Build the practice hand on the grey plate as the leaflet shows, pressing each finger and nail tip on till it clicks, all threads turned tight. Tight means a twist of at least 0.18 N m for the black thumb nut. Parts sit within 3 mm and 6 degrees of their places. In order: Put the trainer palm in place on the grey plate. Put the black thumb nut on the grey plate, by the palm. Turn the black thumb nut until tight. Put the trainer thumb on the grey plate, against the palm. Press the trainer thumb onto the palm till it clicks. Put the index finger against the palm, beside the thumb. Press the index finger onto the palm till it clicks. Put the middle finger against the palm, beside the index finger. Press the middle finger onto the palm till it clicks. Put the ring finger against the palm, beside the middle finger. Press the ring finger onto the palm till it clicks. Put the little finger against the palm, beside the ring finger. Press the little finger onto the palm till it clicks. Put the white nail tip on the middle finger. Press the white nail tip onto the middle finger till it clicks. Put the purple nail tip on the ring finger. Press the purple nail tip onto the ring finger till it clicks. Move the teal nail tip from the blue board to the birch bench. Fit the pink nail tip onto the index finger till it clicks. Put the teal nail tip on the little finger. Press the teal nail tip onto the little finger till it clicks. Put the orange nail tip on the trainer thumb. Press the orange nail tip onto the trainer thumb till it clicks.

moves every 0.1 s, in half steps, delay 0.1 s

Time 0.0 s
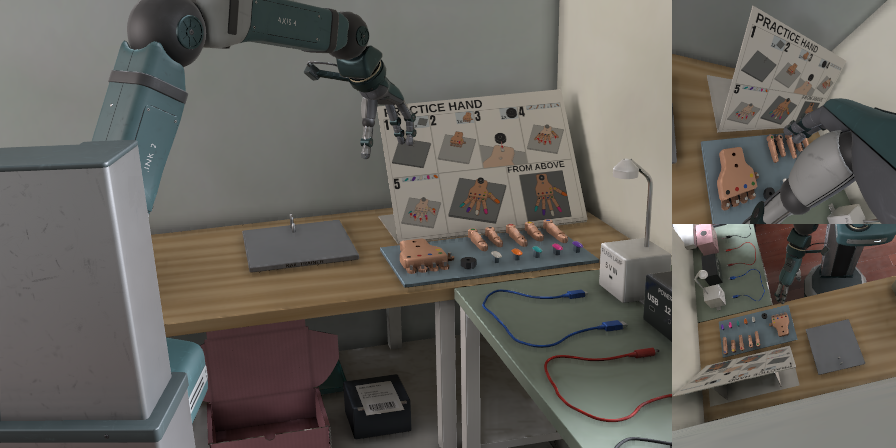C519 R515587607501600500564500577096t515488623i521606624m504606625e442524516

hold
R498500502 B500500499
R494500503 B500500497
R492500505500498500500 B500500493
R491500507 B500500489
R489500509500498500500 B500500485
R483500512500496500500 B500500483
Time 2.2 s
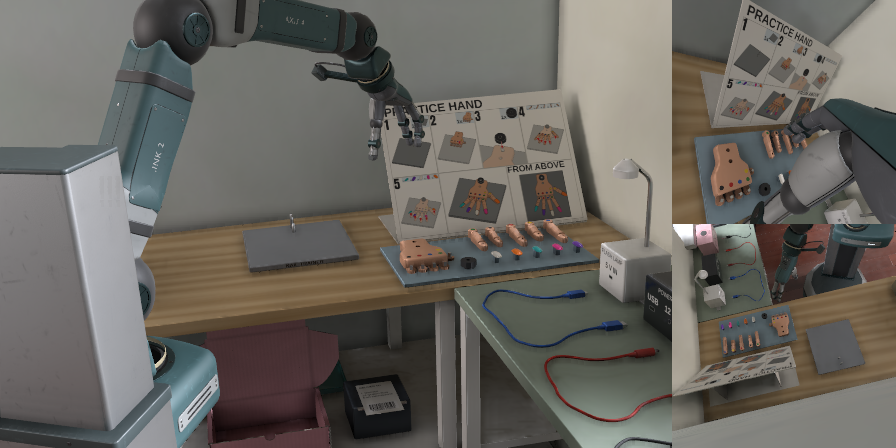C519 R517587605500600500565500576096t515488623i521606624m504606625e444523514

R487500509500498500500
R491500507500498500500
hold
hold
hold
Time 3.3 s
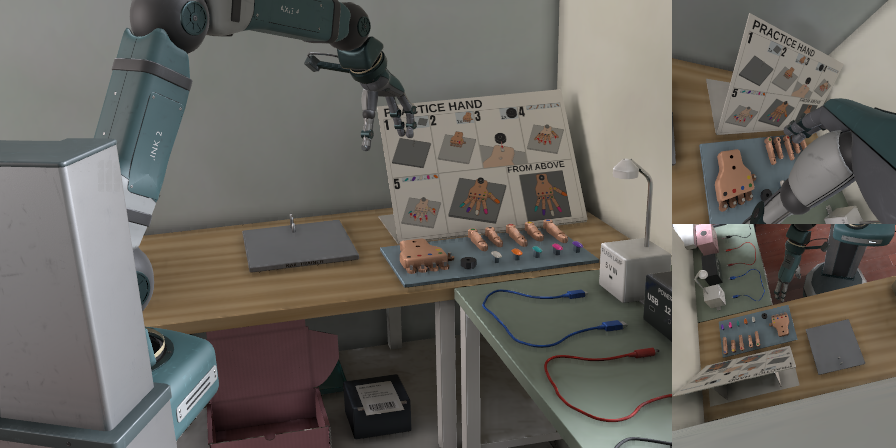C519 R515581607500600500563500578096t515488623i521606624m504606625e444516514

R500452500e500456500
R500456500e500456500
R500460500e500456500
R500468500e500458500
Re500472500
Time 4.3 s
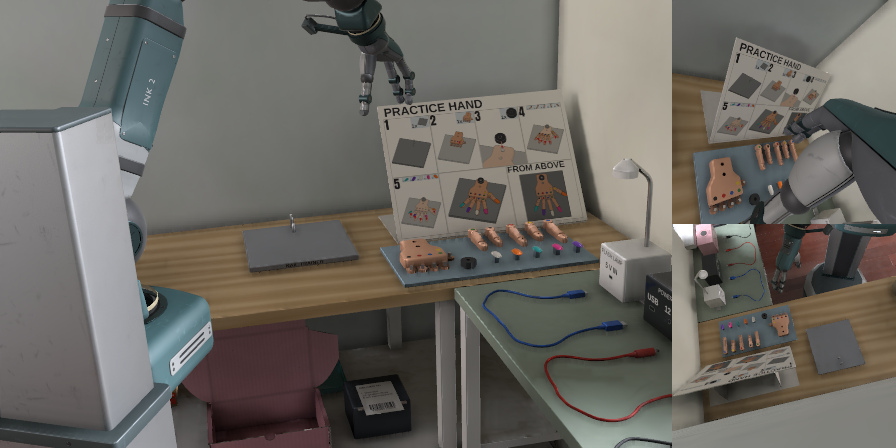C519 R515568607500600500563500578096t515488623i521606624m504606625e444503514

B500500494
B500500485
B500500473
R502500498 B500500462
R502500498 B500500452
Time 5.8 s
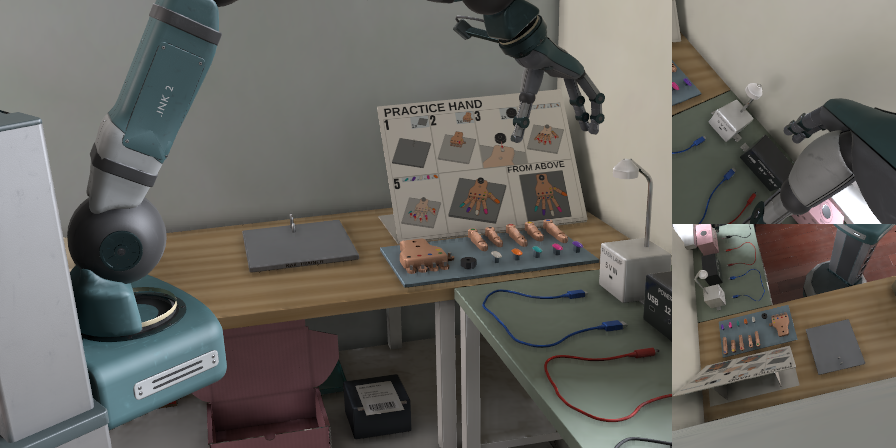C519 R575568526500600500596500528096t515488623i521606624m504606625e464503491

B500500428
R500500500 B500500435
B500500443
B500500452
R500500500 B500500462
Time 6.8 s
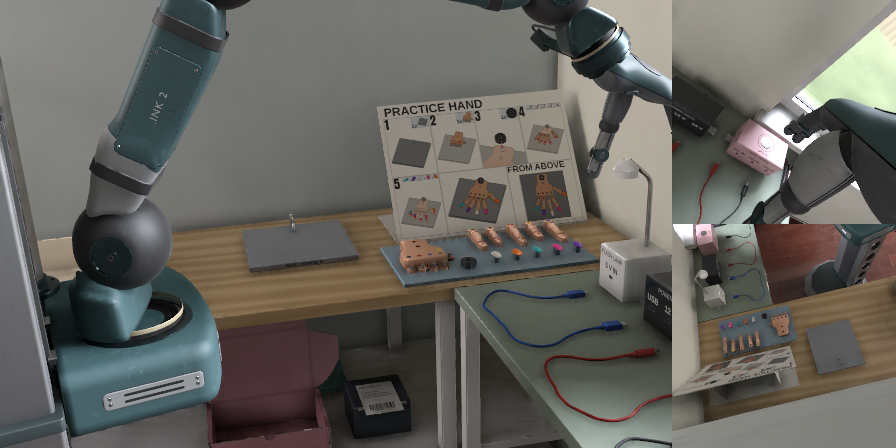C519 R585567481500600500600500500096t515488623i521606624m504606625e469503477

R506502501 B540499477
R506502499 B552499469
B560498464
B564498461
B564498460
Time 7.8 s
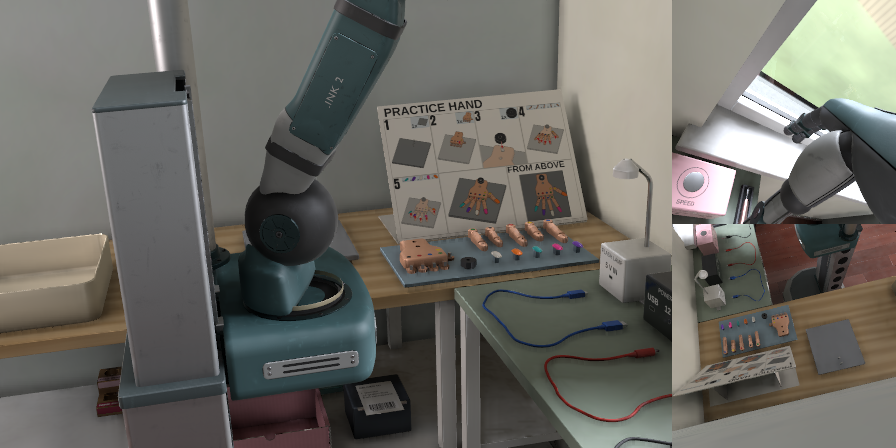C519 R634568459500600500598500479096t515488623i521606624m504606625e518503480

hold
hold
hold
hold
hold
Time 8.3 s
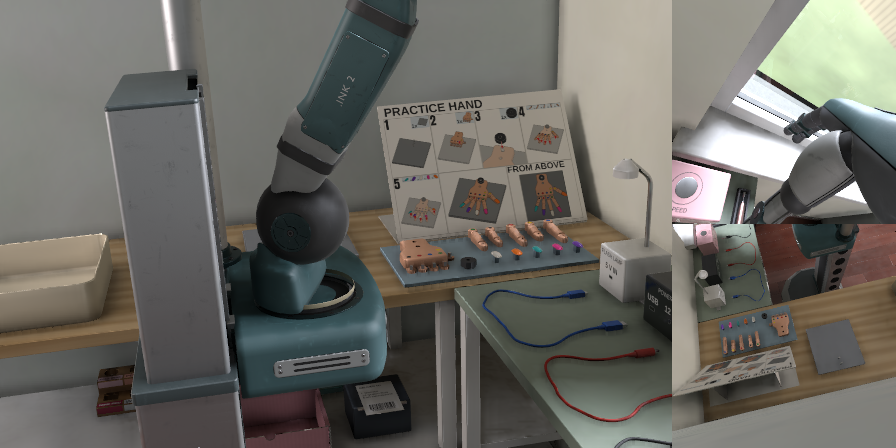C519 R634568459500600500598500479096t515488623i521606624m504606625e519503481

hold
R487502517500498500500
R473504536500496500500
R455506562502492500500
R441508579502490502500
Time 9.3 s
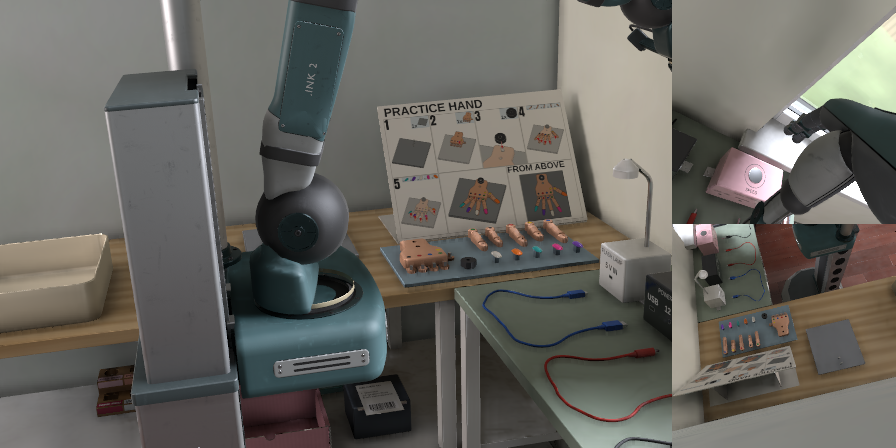C519 R609571492500600504600500494096t515488623i521606624m504606625e495496489

R420516621508482503500
R420520623508480503500
R421522625508480505500
R423524627508478505500
R425524629508478505500
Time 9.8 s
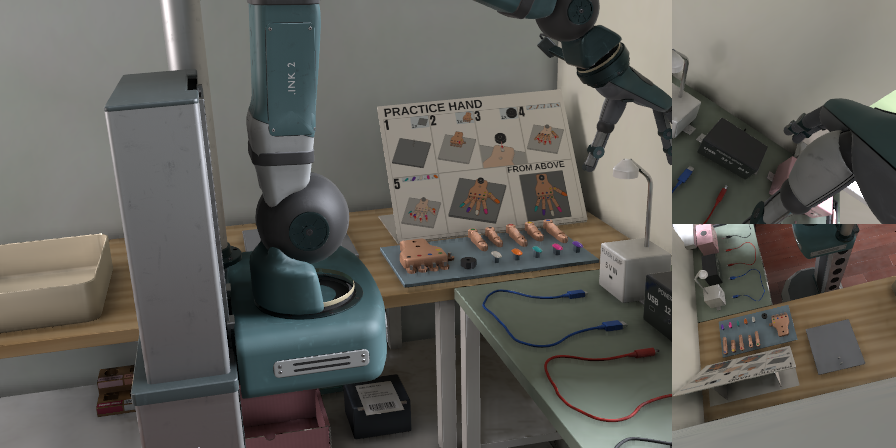C519 R589577521496599510599503511096t515488623i521606624m504606625e482495489

R427528631508476505500
R427530633508476505500
R425534631508474505500
R423534629508474505500
R421538627507474507500
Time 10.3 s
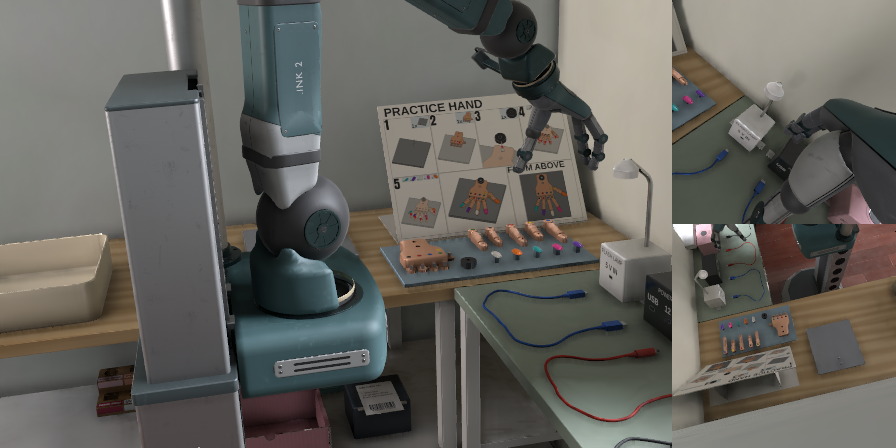C519 R571584552490599514594505533096t515488623i521606624m504606625e483495489

R419540626507476507500
R414544620507476507500
R408546614507476507500
R403550609507476507500
R401552605507478507500
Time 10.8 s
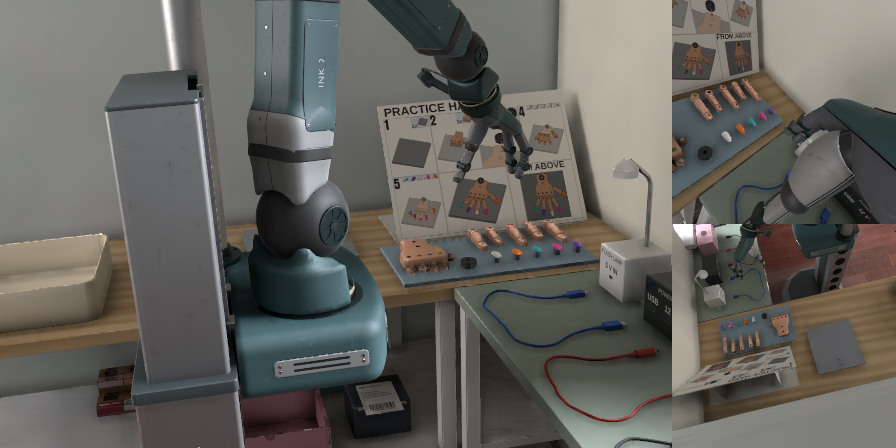C519 R550596579481597515585509552096t515488623i521606624m504606625e489495497

R396556601507478507500
R398556595505480508500
R407550582505482506500
R420542567503486506500
R440530549502490504500
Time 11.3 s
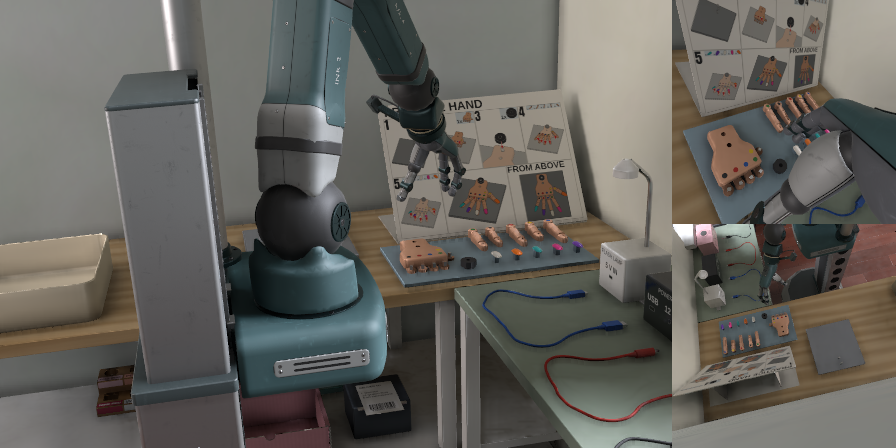C519 R528608600474596514575511565096t515488623i521606624m504606625e493498511

R459520536502492502500
R478510520502496502500
hold
R496500502
hold
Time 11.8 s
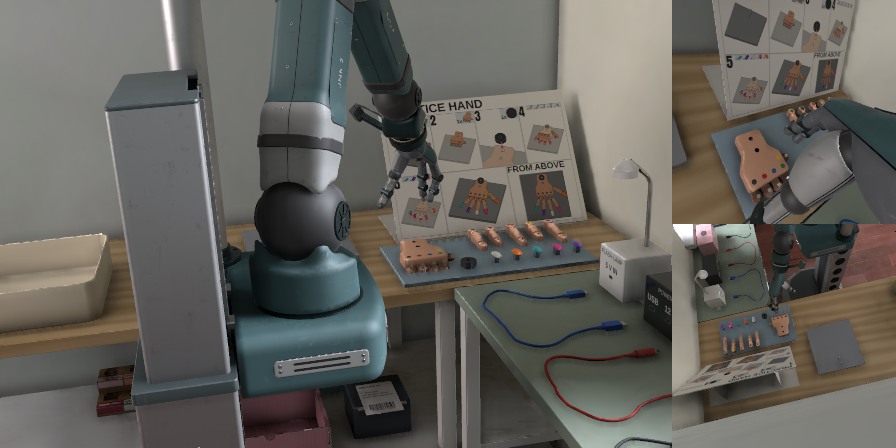C519 R522611605472595514572511568096t515488623i521606624m504606625e493499515

R500502500t500504501i500496501m500496500
R502512504504504502500t500509503i500494502m500497501
R507524509508508501500t500503501i500498501m500497500
R514542519514512503500
R518556525518516504500
R521568528523520506500
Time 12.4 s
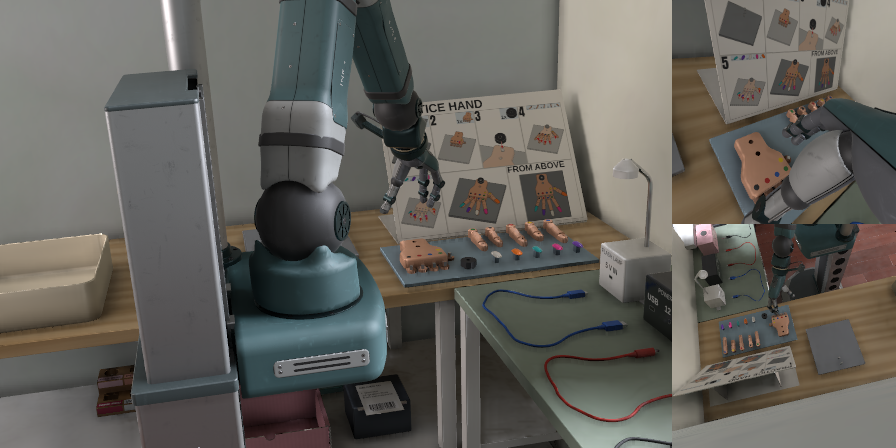C519 R524617608472593522576508564095t515492624i521601626m504602625e497503522

R523570528525520506500
R522566526525518506500
R520558524520516504500
R516544517516512505500
R511528509510508503500
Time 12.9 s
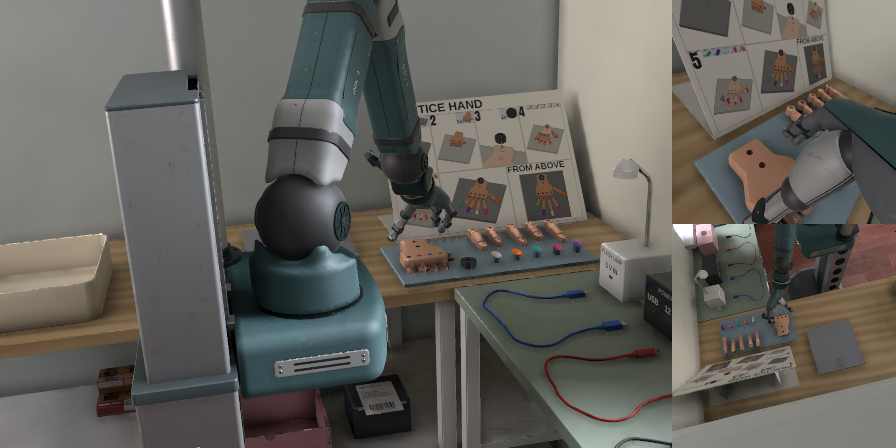C519 R529633616472586543585501553095t515492624i521601626m504602625e504513537

R506512503506504501500
hold
hold
hold
R500502500
R500506500
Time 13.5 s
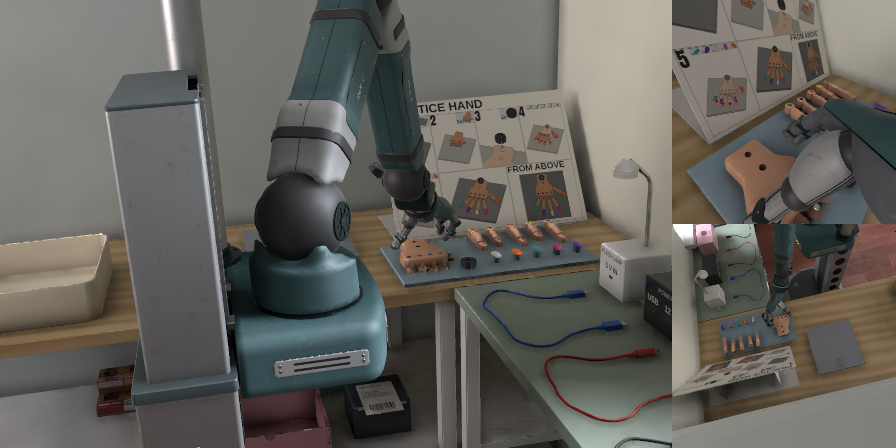C519 R530636617473584547586500550095t515492624i521601626m504602625e505515539

R500510500
R500510500
R500510500502500500500
R500512500
R500514500
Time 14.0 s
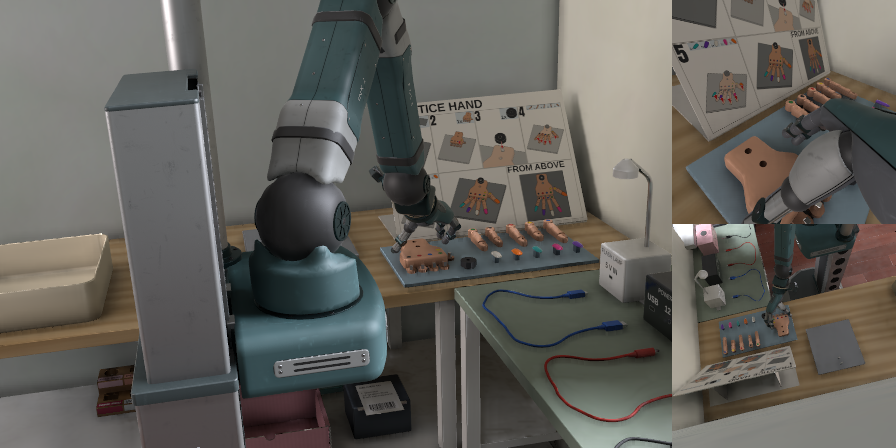C519 R530638617473584547586500550095t515492624i521601626m504602625e506516541

R500512500
R500510500
R502512498
R502512498
R500512500
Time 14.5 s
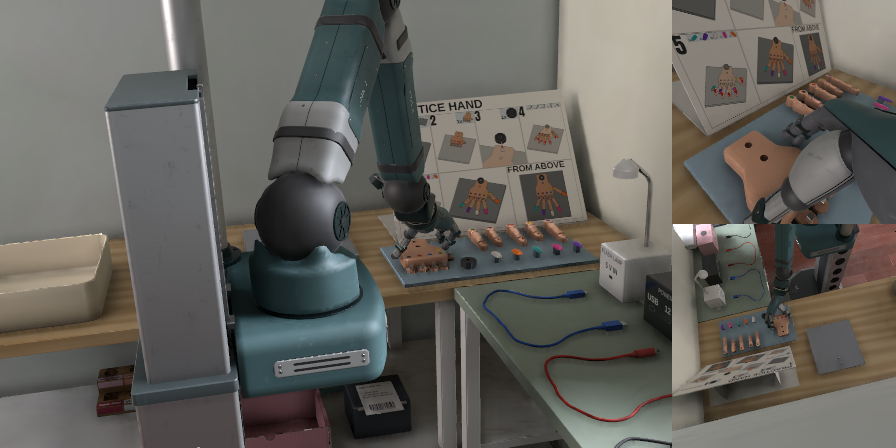C519 R530641617473584548587500550095t515492624i521601626m504602625e507519543

R500512500
R500512500
R500512498
R500514500
R500500500500500500500
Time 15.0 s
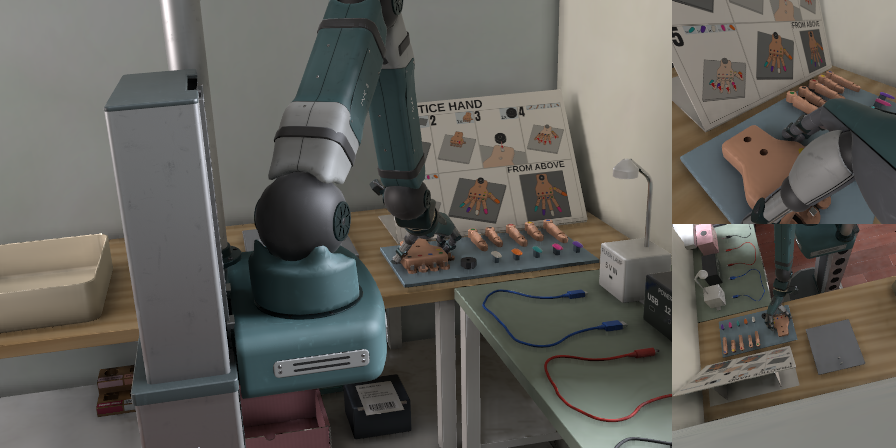C519 R530643617473583548587499550095t516491624i521601626m506602625e507520544

R498498502498500502500m497501501
hold
hold
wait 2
R492502499498500502500
R490500497
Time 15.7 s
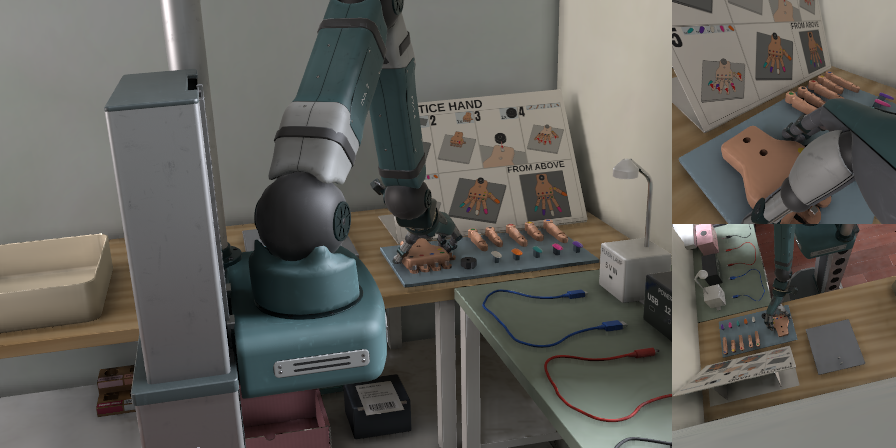C519 R530643617473584548587499550095t515492624i521601626m504603625e507520544

R490500497m499498500
hold
hold
Rm500498500
Rt500505500i500498500m500494500
Ri500498500
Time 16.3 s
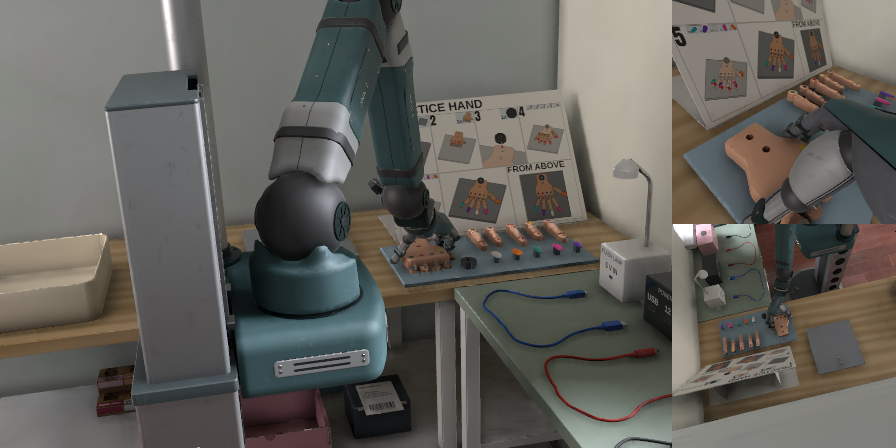C519 R529643616472584547586500550093t515493625i521600626m504602625e507519544

Rt500504500i500500499m500494500
Rt500504500i500506498m500494500
Rt500505500m500494500
Rt500501500m500499500
Rt500515501i500495501m500494500
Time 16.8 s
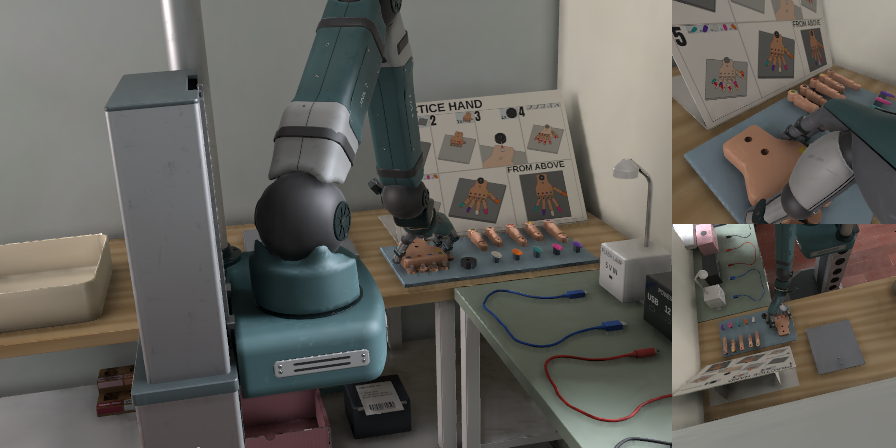C519 R529643616472584547586500550085t516498624i521599626m504597625e507519544

Rt501532499i500483502m500488500
R500498500t502544495i499476502m500483499
R500482500t502541495i499481501m500482499
R500462502t502541494i499481501m500479499
R500438502
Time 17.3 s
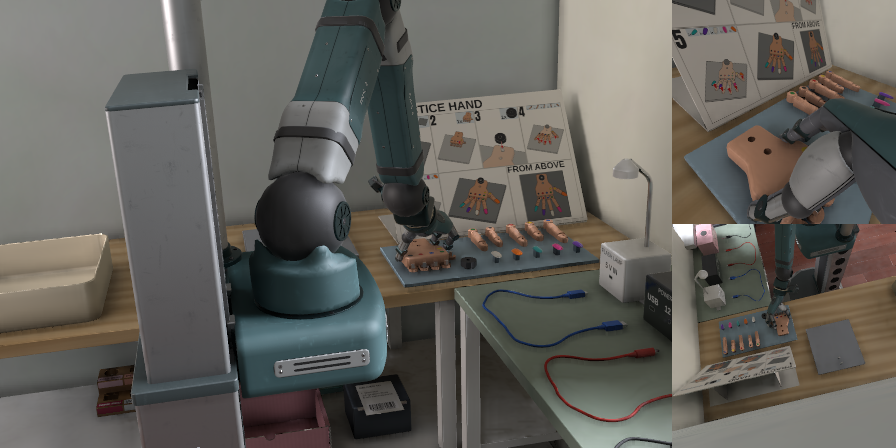C519 R529640616472584547586500550072t515505625i520588628m504596625e506517541

R500426500i500484500
R500434500i500485500
R500454500
R500476502
hold
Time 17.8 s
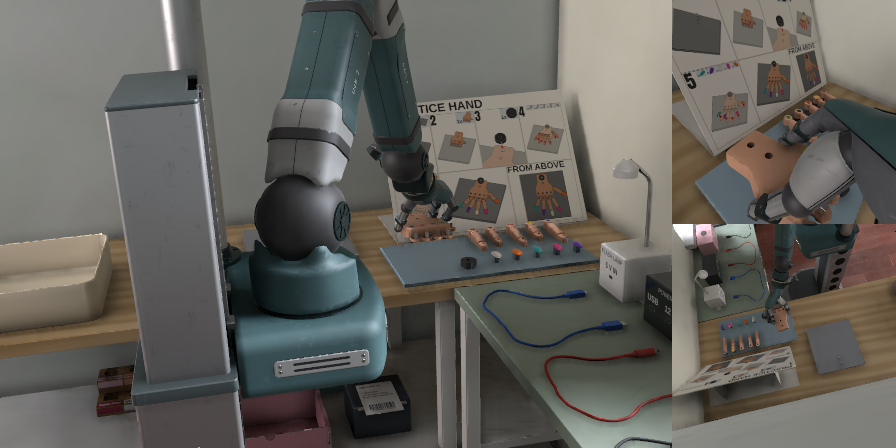C519 R529626617472584547587500550072t516505625i520588628m504595625e502509532

hold
hold
R511498511
R524494524498502500500
R544492540498502498500
R555488551498502498500
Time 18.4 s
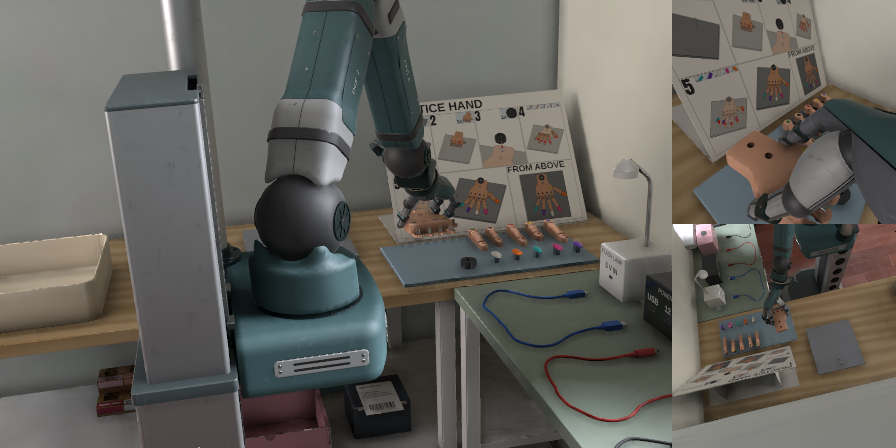C519 R532626620472584547587501549072t516505625i520588628m504595625e503511534

R559488555498502498500
R557488551498502498500
R545492538500502498500
R532492525
R517496511
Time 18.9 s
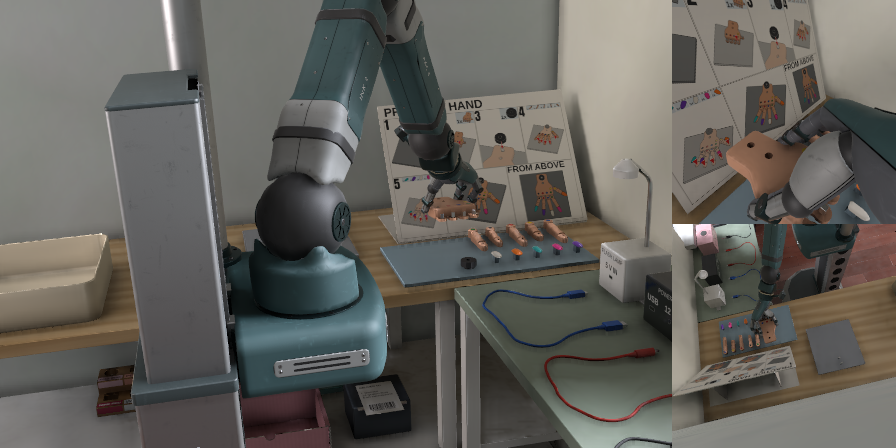C519 R545624632475585546588500548072t516505625i520588628m504595625e508516539

hold
R502498498500500500500t501540493
R500498498
hold
B499500500
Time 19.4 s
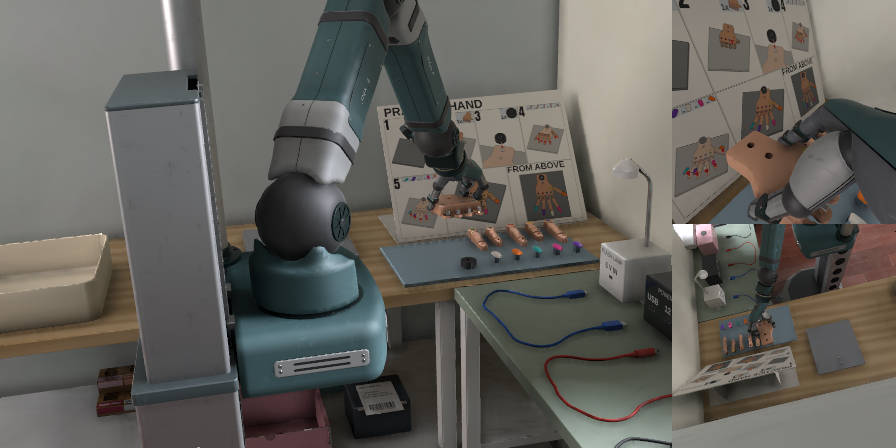C519 R546623633475585546588500548072t515505625i520588628m504595625e508516539

B492500499
B479500496
B464500494
B451500494
B442500492
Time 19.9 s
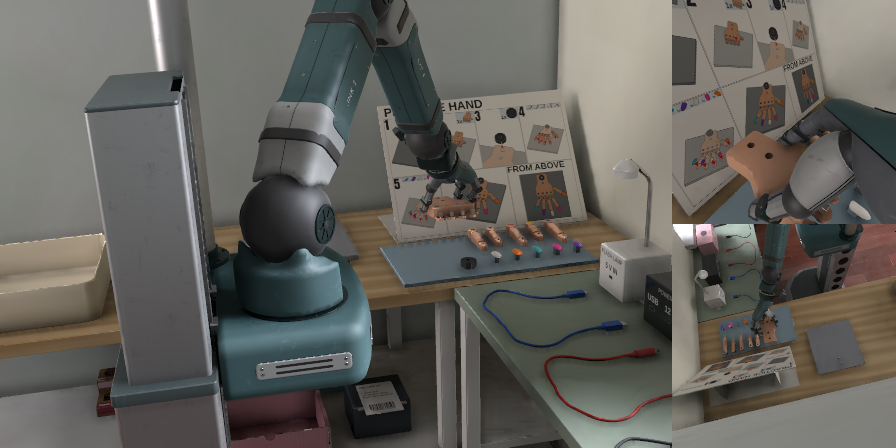C519 R539623631476585546589500546072t515505625i520588628m504595625e496516536

B438500490
B438500490
B443500490
B452500491
B465500493
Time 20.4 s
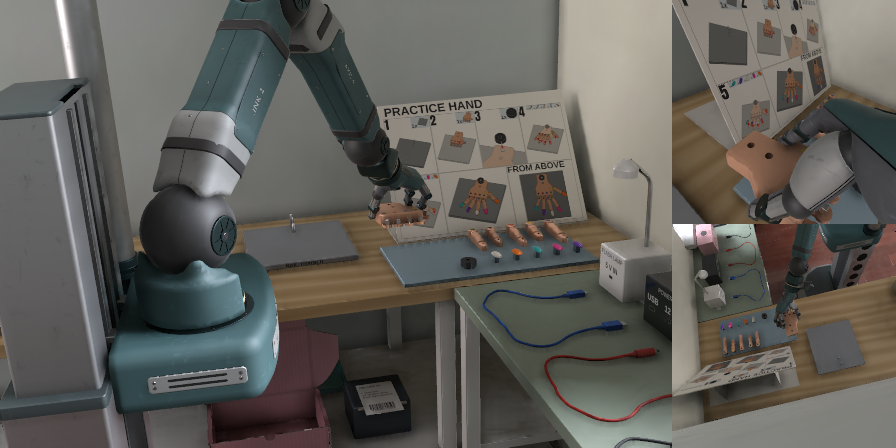C519 R513623624478585547590500543072t515505625i520588628m504595625e469516531

B480500496
Ri501486500 B489500499
B486500502
B473500505
B458500508
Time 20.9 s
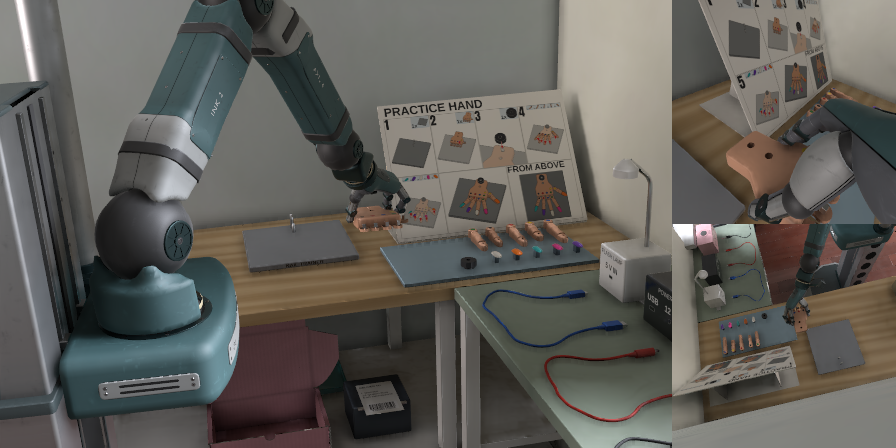C519 R505623622477585547590500543072t515505625i520588628m504595625e459516529

B446499510
B439499511
B437499510
B440500509
B446500509
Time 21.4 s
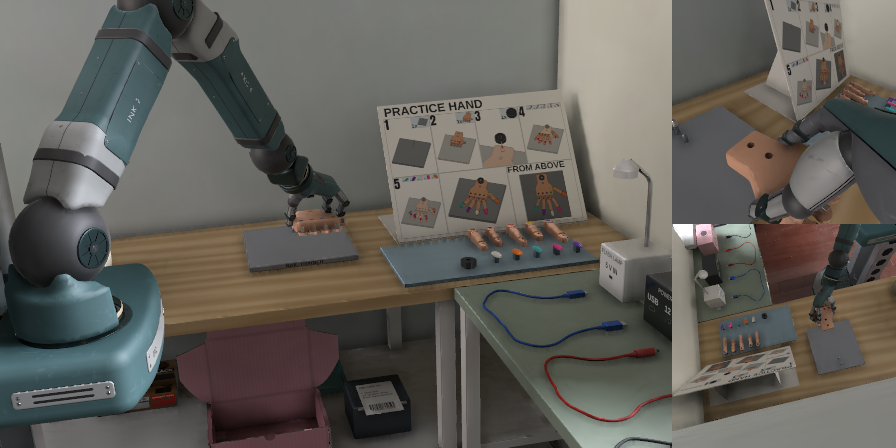C519 R470623621476585546589500546072t515505625i521588628m504595625e428516527

B457500508
B471500507
B486500503
hold
hold
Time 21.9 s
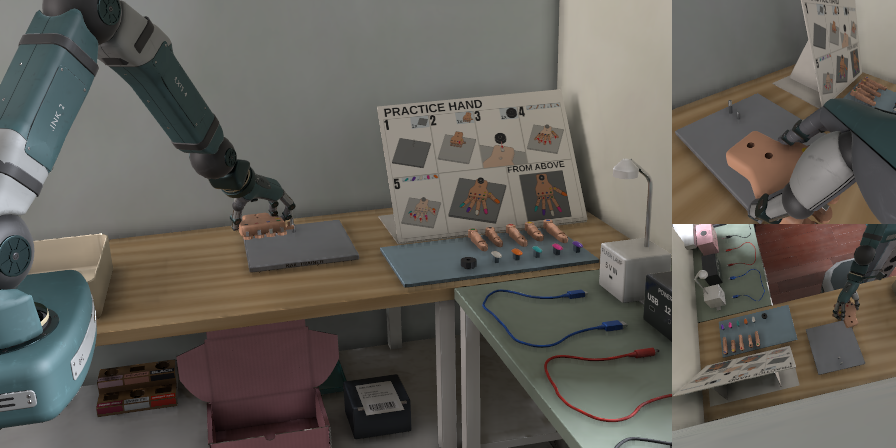C519 R451623620475585546588500548072t515505625i521588628m504595625e414516525

hold
hold
hold
hold
R506504520
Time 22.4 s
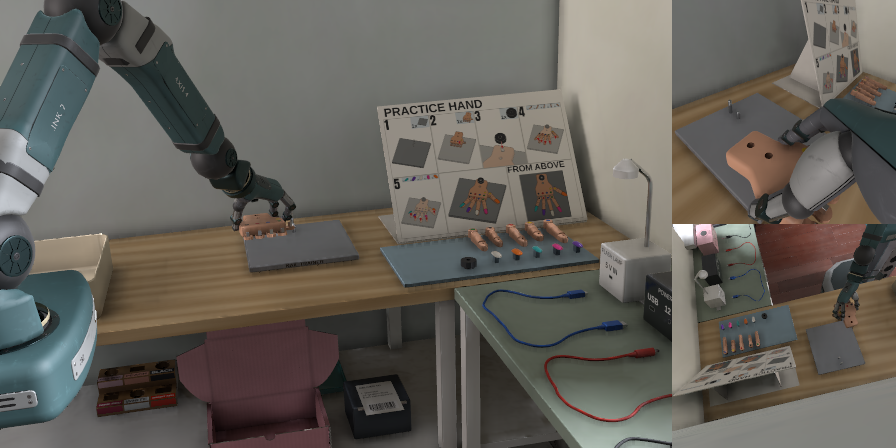C519 R452623620475585546588500548072t515505625i521588628m504595625e414516525

R514508541
R526514570500498500500
R534516589
R539520607
R542522615502498500500
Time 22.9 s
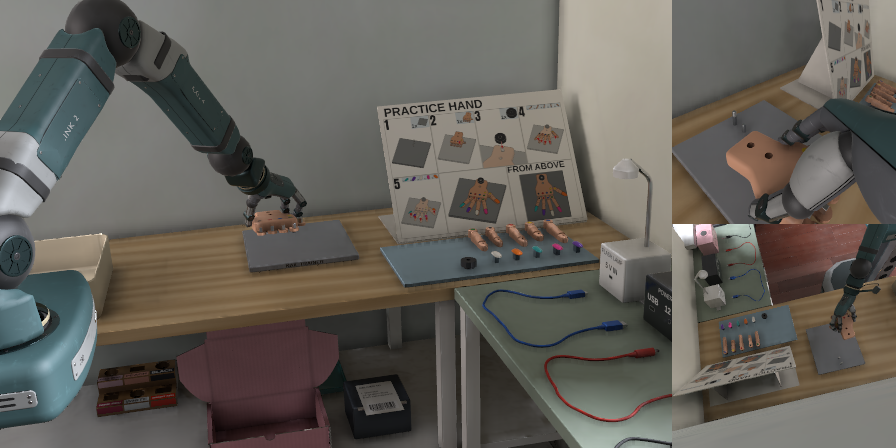C519 R458627638474585545587501549072t515505625i521588628m504595625e418528536

R539520607
R536516591
R528510566502500500500
R520506542
R512500521
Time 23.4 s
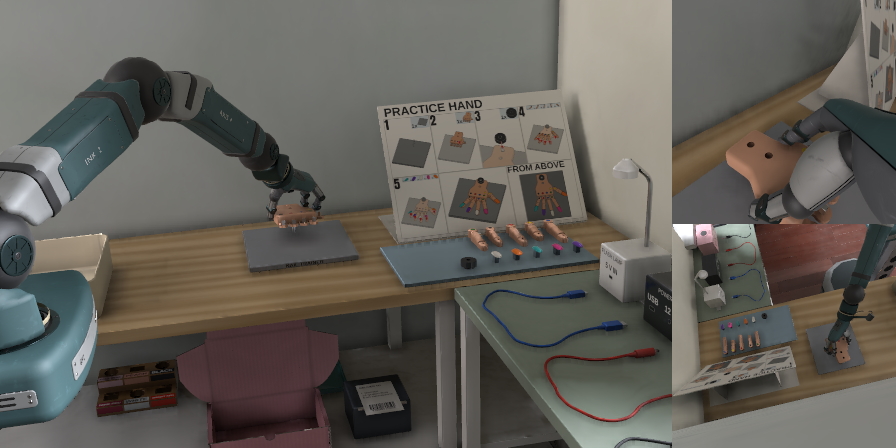C519 R466631659473585545587501550072t515505625i521588628m504595626e422549547

hold
hold
hold
R500502504511510507500t501541493i500487500m500480498
R501506510517520517500
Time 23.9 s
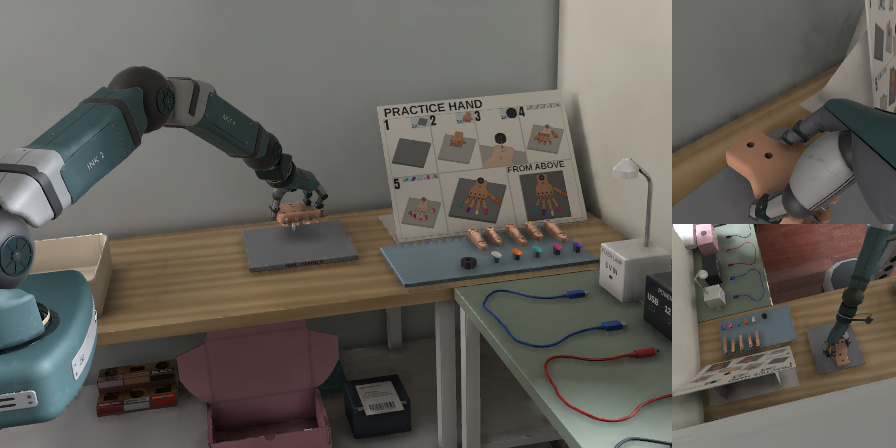C519 R466631661473584548588501548072t515505625i521588628m504595625e422550548

R501510508513516515500
R500508502
R500508498
R500506498
R500506500500500500500
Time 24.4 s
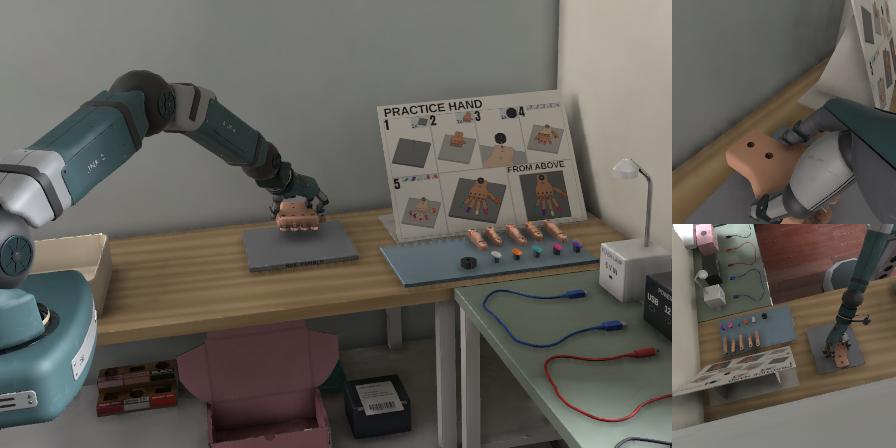C519 R466633662472579555591504541072t514505625i520588628m504595626e423552548

R500504500t503541493i501487500
hold
hold
R498502502
R498502504
hold
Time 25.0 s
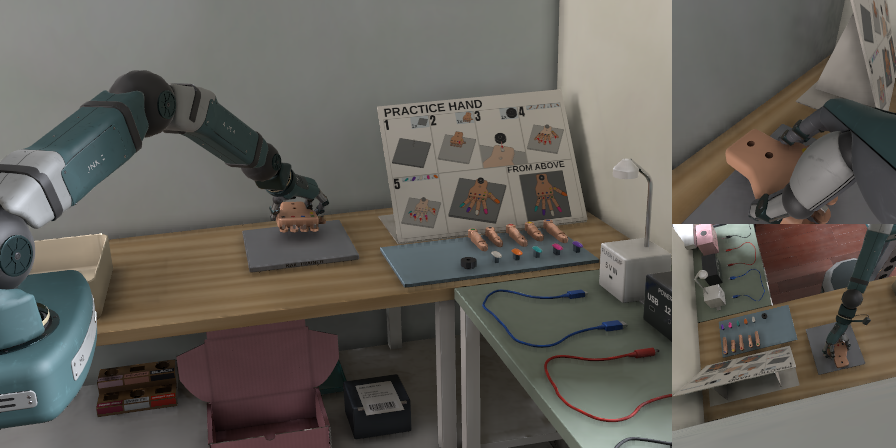C519 R466633662472578555591504541072t515505625i521588628m504595626e423552548

R496504502
hold
R496504500
hold
R498502500
hold
